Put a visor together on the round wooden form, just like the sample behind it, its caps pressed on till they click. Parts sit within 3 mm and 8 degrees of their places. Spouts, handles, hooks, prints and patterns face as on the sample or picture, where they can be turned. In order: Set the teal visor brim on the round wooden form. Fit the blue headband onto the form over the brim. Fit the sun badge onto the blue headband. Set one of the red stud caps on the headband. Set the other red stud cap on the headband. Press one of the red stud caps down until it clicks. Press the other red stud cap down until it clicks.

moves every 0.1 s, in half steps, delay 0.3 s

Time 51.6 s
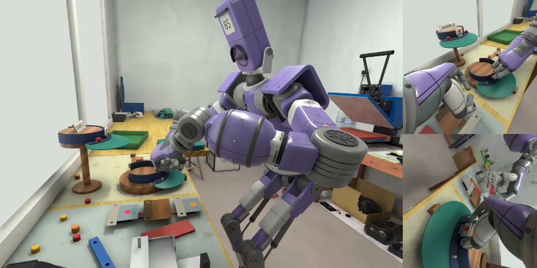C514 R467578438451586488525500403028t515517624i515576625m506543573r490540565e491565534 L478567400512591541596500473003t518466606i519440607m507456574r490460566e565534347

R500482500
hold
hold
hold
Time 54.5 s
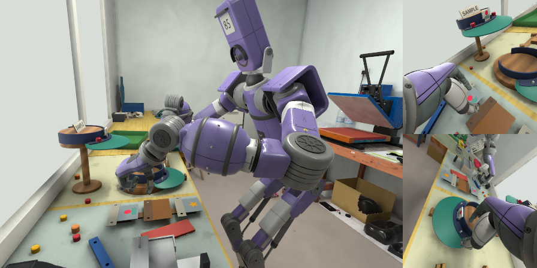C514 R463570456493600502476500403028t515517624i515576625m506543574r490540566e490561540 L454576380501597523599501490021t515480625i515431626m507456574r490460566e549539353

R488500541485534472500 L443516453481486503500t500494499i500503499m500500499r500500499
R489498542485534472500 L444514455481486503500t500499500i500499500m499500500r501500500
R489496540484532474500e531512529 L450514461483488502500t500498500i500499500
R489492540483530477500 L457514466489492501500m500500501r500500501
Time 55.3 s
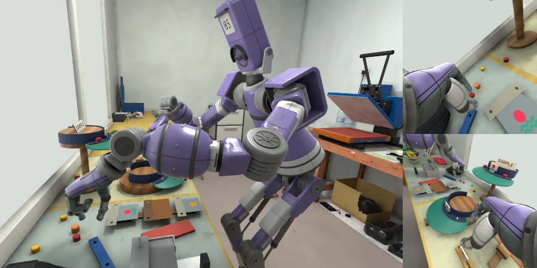C514 R459569473528593475433500426028t515517624i515576625m506543574r490540566e502564554 L432583361497600500600503507014t515474624i515433625m506456574r490460566e531538362

hold
L500500500
R500500500
L500502500
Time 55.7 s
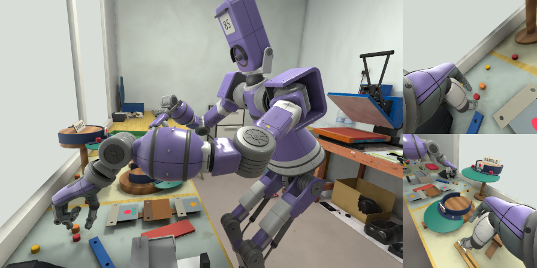C514 R458567477530590469428500430028t515517624i515576625m506543574r490540566e504563556 L429585357497600499600503507014t515474624i515432625m507456574r490460566e529538364

L493512499
L489522501
L489526501
L493524499
L497520499
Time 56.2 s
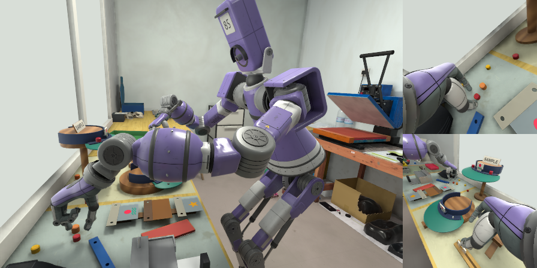C514 R458567477530591470428500430028t515517624i515576625m506543574r490540566e504563556 L428586358497600499600503507014t515474624i515432625m507456574r490460566e527539365

L500516500
L500510500
hold
hold
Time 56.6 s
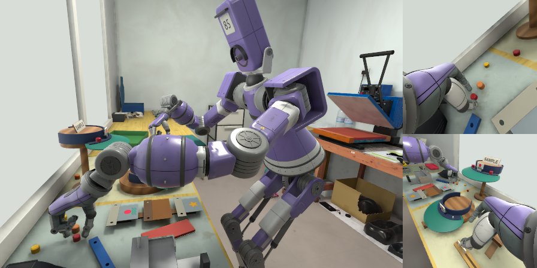C514 R458567477530591470428500430028t515517624i515576625m506543574r490540566e504563556 L427592358497600499600503507014t515474624i515432625m507456574r490460566e526540367

Lt500495500i500504500
hold
Li500505500
Lt500496500i500505500
Lt499496500i500505500
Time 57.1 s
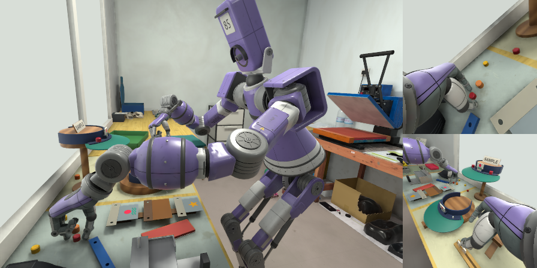C514 R458567477530591470428500430028t515517624i515576625m506543574r490540566e504563556 L427592358497600499600503507012t515472624i515434625m507456574r490460566e526540367

Lt500496500i501505500
L500502500t500499500i500501500
Lt501495498i501505498m500500499r500500499
Lt501491497i501509497m500500497r500500497
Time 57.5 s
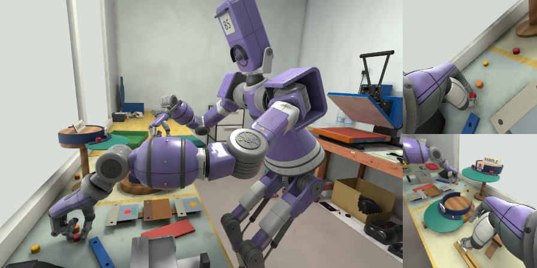C514 R458567477530591470428500430028t515517624i515576625m506543574r490540566e504563556 L427592358497600499600503507005t515468625i515439626m507456574r490460566e526540367

Li501508497
L500496500i501508498m500500497r500500497
L500488500m500500497r500500497
L499480498m500500497
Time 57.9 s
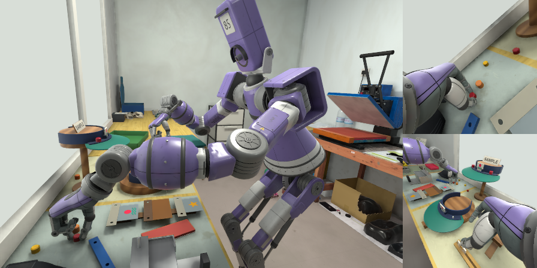C514 R458567477530591470428500430028t515517624i515576625m506543574r490540566e504563556 L427592358497600499600503507004t515467624i516441625m507456572r490460564e526541367

L500478500t500493498i501507498m500500497r500500497
L498484501t500496499i500504499m500500497r500500497
L500494500r500499498
L500498500
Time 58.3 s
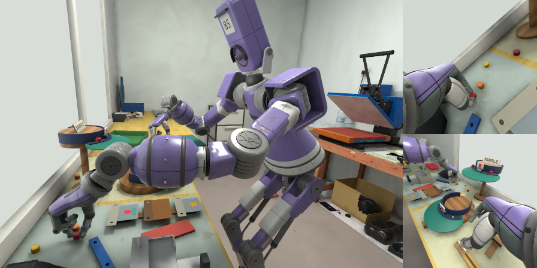C514 R458567477530591470428500430028t515517624i515576625m506543574r490540566e504563556 L427589358497600499600503507004t515467624i516441626m507456569r490460561e526539366

Lm500500501r500499501
hold
L501492511
L503478528
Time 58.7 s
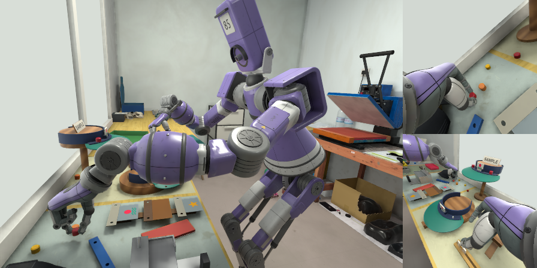C514 R458567477530591470428500430028t515517624i515576625m506543574r490540566e504563556 L427588357497600499600503507004t515468624i516440626m507456567r490459559e526539366

L510468553500502500500e515492485
L519466578500510500500
L528468591500516500500
L535474595502520499500
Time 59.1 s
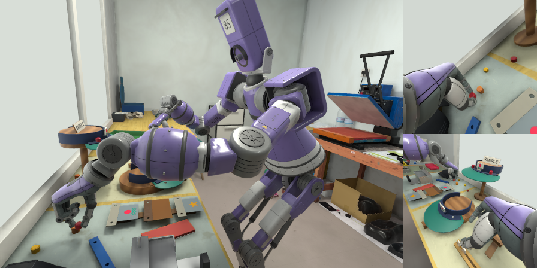C514 R458567477530591470428500430028t515517624i515576625m506543574r490540566e504563556 L428584364497600499600503507004t515468624i516440626m507456568r490458560e528538364

L539476599502522499500t501494499i501506498m500500499
L543478597502524499500i501507498r500500499
L547482597502524499500t501493498i501508497m500500498r500499498
L551484595502522499500t501491497m500500497e508500494
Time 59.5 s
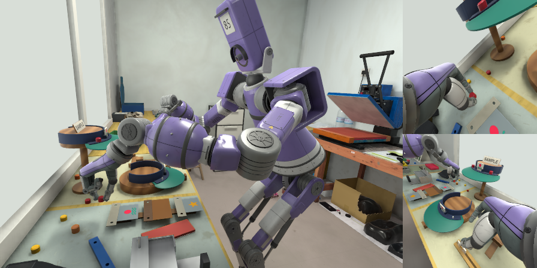C514 R458567477530591470428500430028t515517624i515576625m506543574r490540566e504563556 L435577384496600500600504493004t515468624i516440626m507456568r490458560e532539362

L552486594502522499500r500499498
L554486594502524499500t501491498m500499498r500499498
L555488595501524497500t501492498m500499498
L553490592499522498500
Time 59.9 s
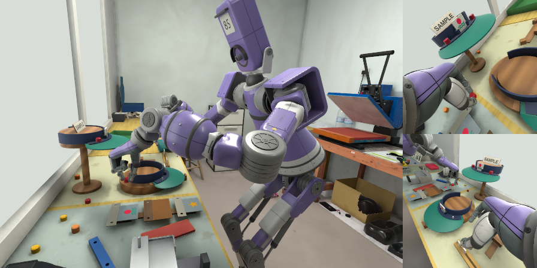C514 R458567477530591470429500430028t515517624i515576625m506543574r490540566e503563556 L446574405496600501597504476004t515467624i516441625m507456565r490457558e534540360

L553492592500522500500
L554496594502522499500
L550502594502522499500e475508525
L539508599500522500500
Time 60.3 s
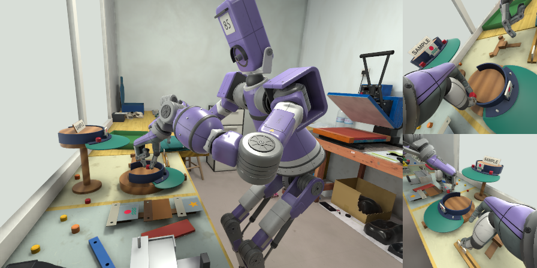C514 R458567477530591470428500430028t515517624i515576625m506543574r490540566e503563556 L458571426496600501591504460004t515467624i516441625m507455563r490457556e532542363

L514516586500518500500
L482530564t501493498i501507498
L464536535502504499500t501496499i501504499m500501501r500501501
L472536515m500501503r500501502
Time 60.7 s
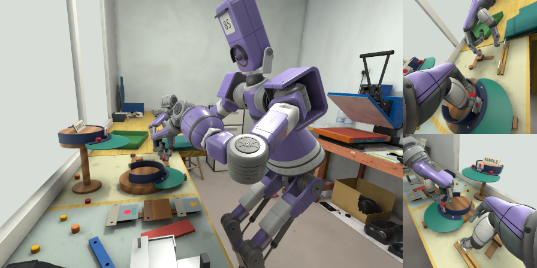C514 R458567477530591470428500430028t515517624i515576625m506543574r490540566e503563556 L466573446497600501584504446004t515467624i516441625m507455563r490457556e525545370

L482524505500500500500r500501503
L494510501i500504499m499500503
hold
Lm500500502r500501501
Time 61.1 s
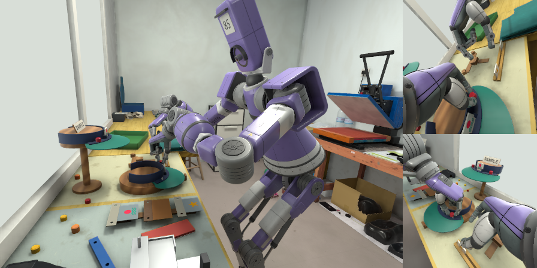C514 R458567477530591470428500430028t515517624i515576625m506543574r490540566e503563556 L460580451497600502583503445004t516468624i516440625m507456565r490458558e522548376

L499500498t500496499
hold
L498502496
L497506495
L498508496
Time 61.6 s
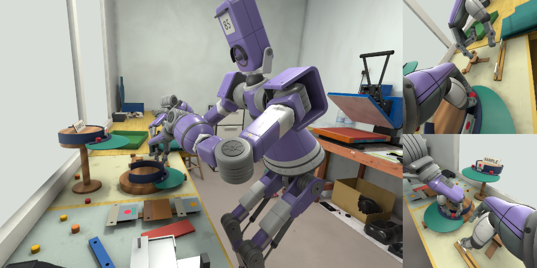C514 R458567477530591470428500430028t515517624i515576625m506543574r490540566e504563556 L460580451497600502583503445004t516467624i516440626m507456567r490459560e522548376

L499510498
L500510500
L502508499
hold
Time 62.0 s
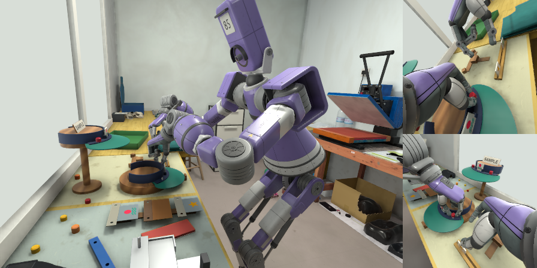C514 R458567477530591470428500430028t515517624i515576625m506543574r490540566e504563556 L459581450497600502583503445004t516467624i516440626m507456568r490459560e523549375

hold
L498500501
hold
hold
